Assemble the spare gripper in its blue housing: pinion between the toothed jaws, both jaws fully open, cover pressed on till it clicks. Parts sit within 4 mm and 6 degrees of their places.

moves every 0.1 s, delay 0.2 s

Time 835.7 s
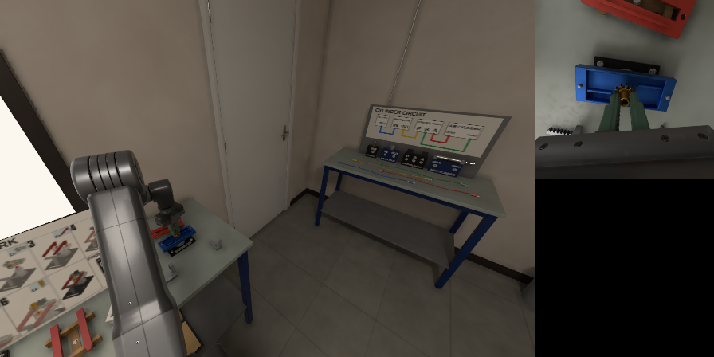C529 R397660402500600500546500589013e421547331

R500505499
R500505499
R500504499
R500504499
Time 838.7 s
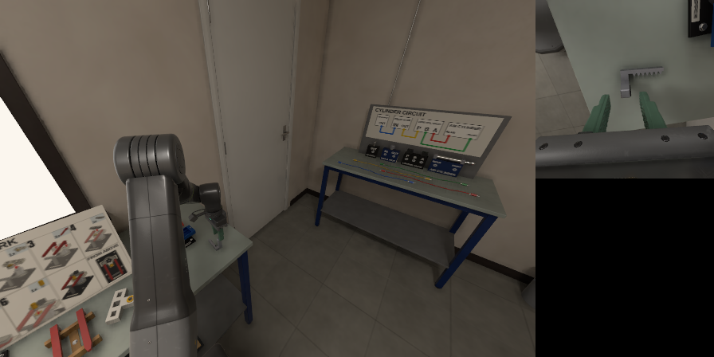C529 R447660397500600500432500573040e446537330

hold
R499508500
R499517500
R499522500
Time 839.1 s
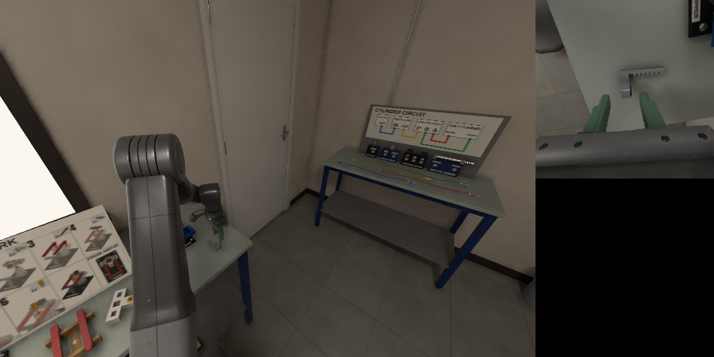C529 R447660397500600500432500573040e446537330

R499520500500501500500
R499512499
hold
hold
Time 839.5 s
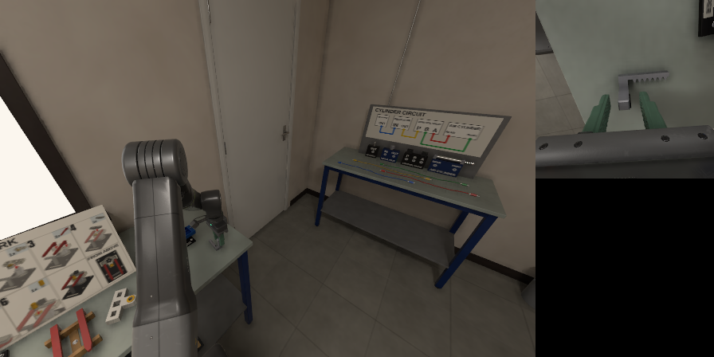C529 R446669398500600500433500574040e445541335

R500499499500500500460
hold
hold
hold
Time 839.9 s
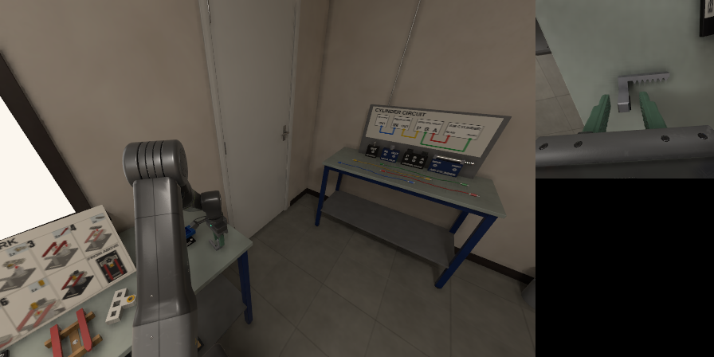C529 R446669398500600500433500574040e445542335

hold
hold
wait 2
R496491499500503500500
R490481498500507500500
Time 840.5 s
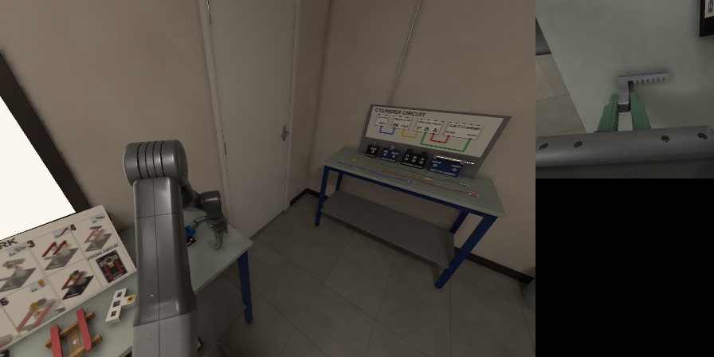C529 R446669398500600500433500574015e445542336

R476465496501516500500
R464454495500525500500
R454456495500532500500
R450466495500536500500
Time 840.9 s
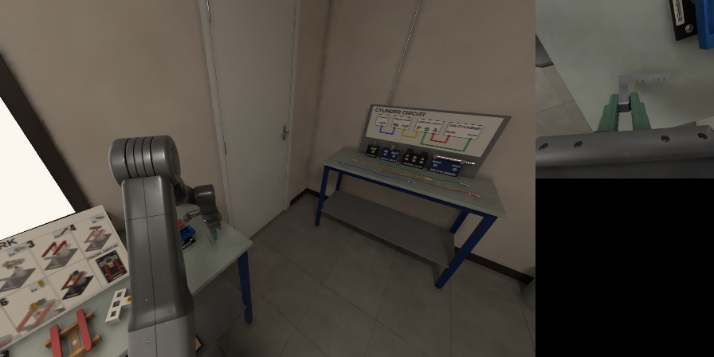C529 R437656397500600500451500587015e442536327

R448481494499537500500
R448491494500537500500
R448498495500537501500
R448499494500537501500
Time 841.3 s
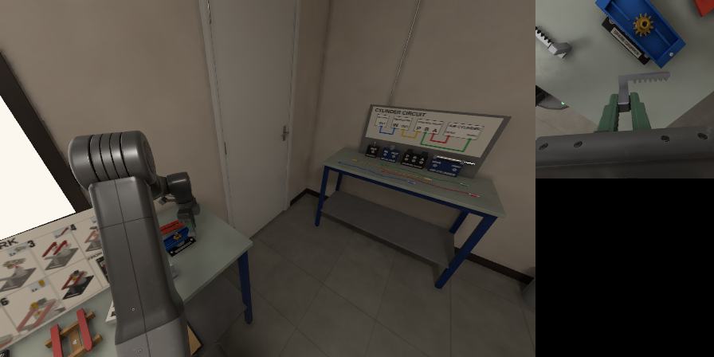C529 R418647395501600500496500600015e436534322

R450499494500536501500
R454501495500534500500
R465509496500526500500
R478517497500516501500
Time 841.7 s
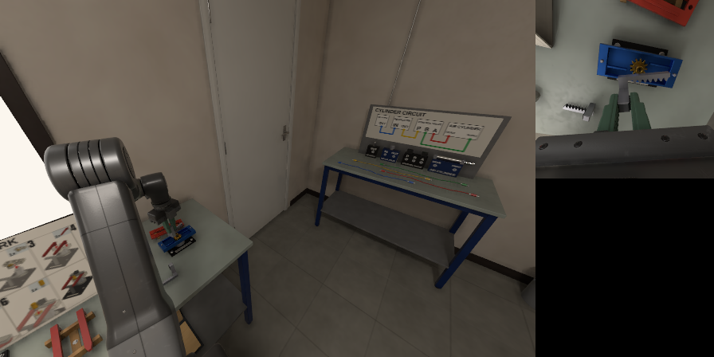C529 R396647393500600500547500588015e426537321

R490519498500508501500
R498517499
R501510499
hold
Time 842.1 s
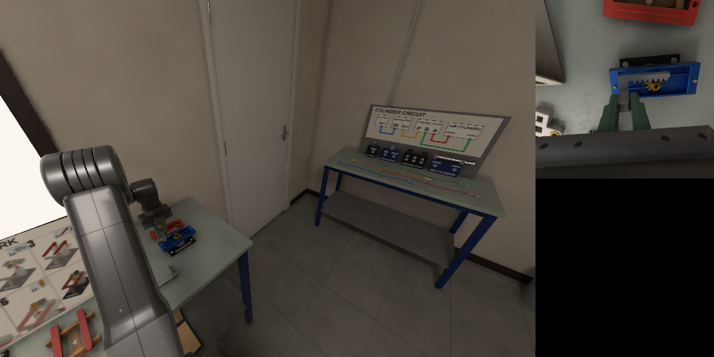C529 R388655392500600499565500576015e419542324

hold
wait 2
R500501500501500500500
R500503500
R500504499
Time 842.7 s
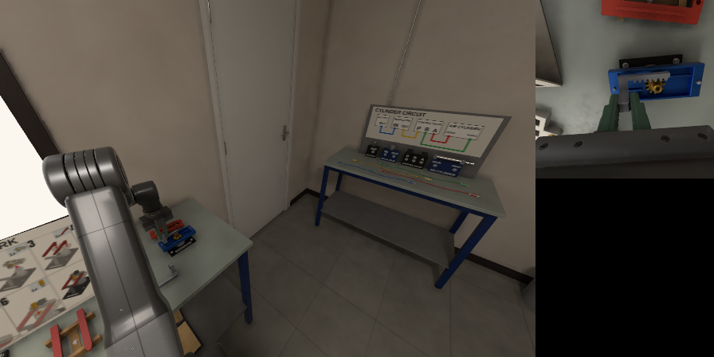C529 R388656392500600500565500576015e419542324

R500504499
R500504499
R500505499
R501505499
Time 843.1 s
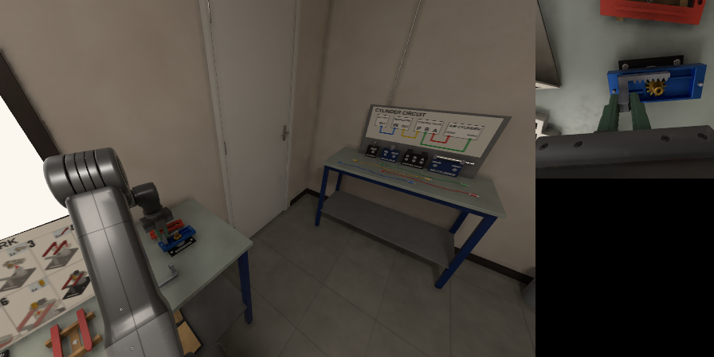C529 R388657393500600500565500576015e418543324

R501505499
R500503499
R500501499
hold
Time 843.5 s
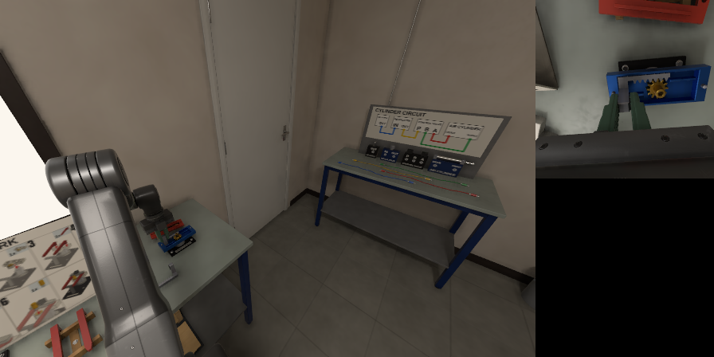C529 R388660392500600500565500576015e417544325

hold
R501500499500500500525
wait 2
R500500499
hold
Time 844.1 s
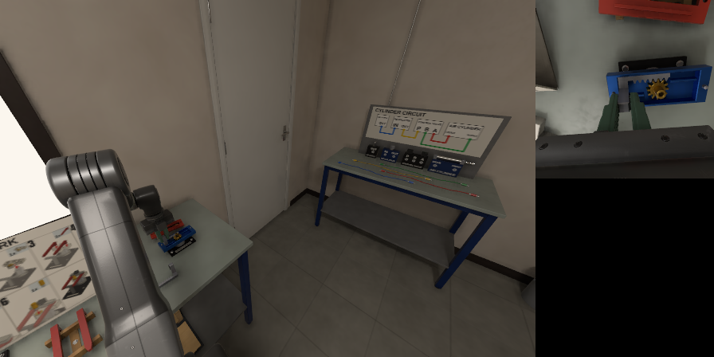C529 R388660392500600500565500576023e417544325

hold
R500495499
R500488499
R503479495
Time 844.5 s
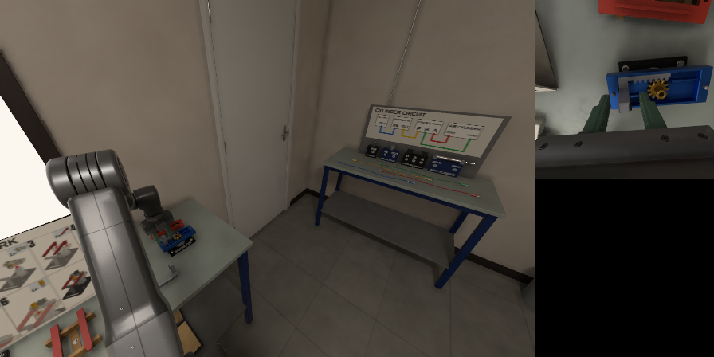C529 R388660392500600500565500576040e417544325

R508472488500501500500
R516474476500502500500
R526485462500503500500
R531500454500504500500
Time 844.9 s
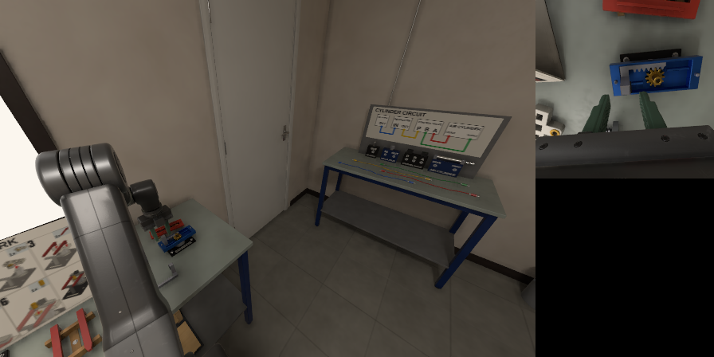C529 R390651389500600500566500575040e420540321

R533512452500504500500
R528519459500504500500
R519519471
R510513483
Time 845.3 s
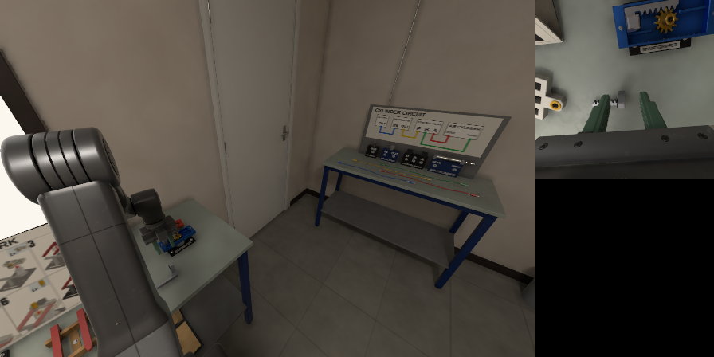C529 R403653371500600501570500572040e428530311

R505506493
hold
hold
R500499499
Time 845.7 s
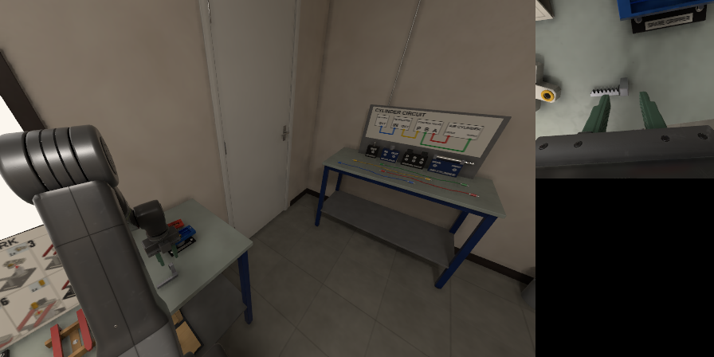C529 R407658365500600501571500571040e429528309

R500502499
R500508499500501500500
R500515498
R500521498
R500522499
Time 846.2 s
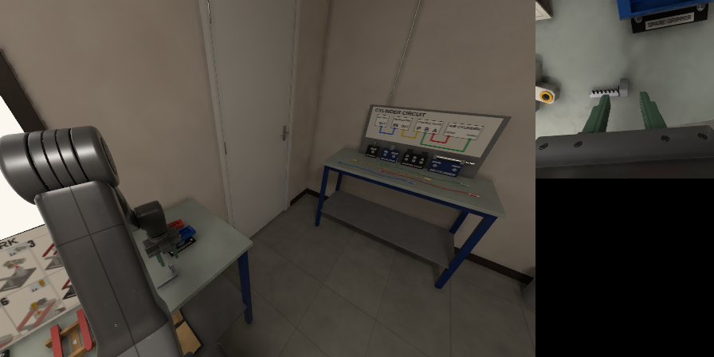C529 R407660365500600500571500570040e427530311

R500518499500500500500
R500511499
hold
hold
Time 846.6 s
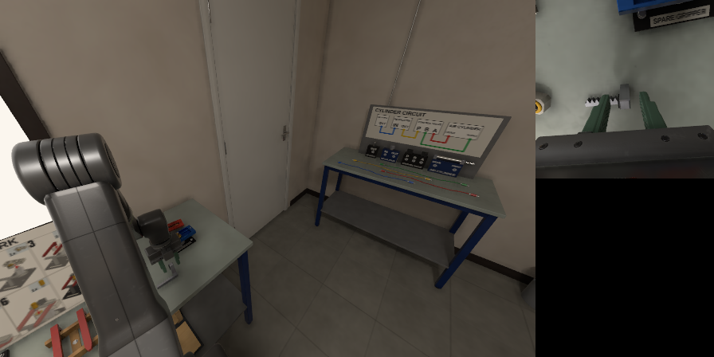C529 R407669364500600500571500570040e424534315

R500499499500500500460
hold
hold
hold
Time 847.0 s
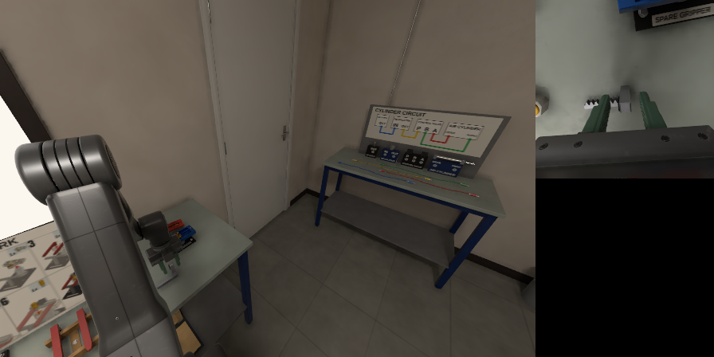C529 R406669364500600500571500570040e424534315

hold
hold
hold
hold
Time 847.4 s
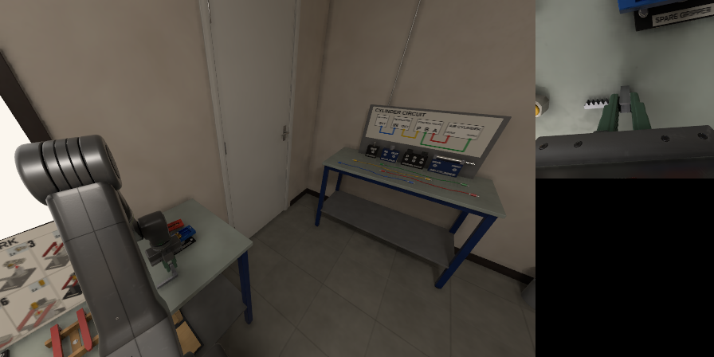C529 R406669364500600500571500570015e424534315

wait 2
R500493503
R500486509500499500500
R500473520
R500464532500498500500
R499459545500498500500
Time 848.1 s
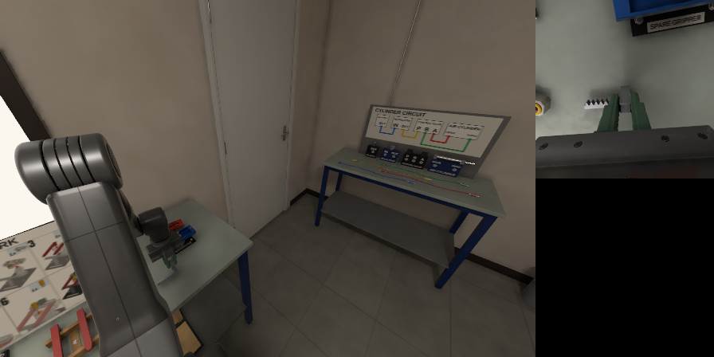C529 R406663369500600500571500571015e426532314

R498463553500497500500
R498474557500497500500
R499488556500497500500
R499505552501497500500
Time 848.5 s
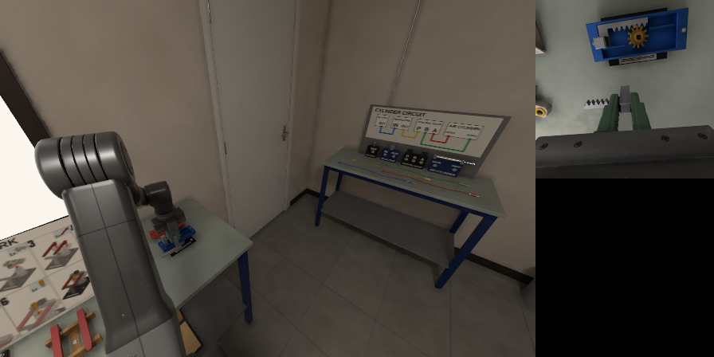C529 R405649387500600500568500573015e429533317

R499516546501498500500
R499518533501498500500
R499515520
R500507508
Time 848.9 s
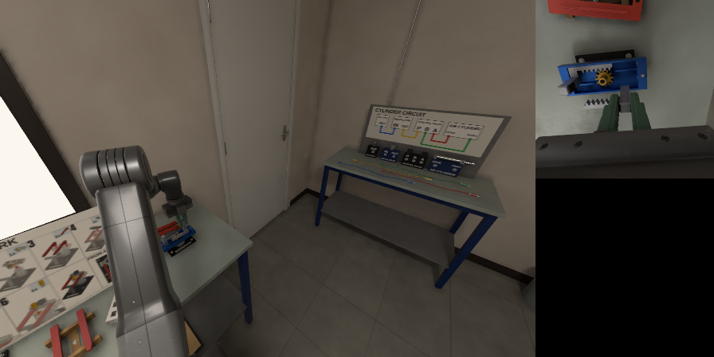C529 R405653410500600499565500576015e426546333

R500502501
hold
hold
hold
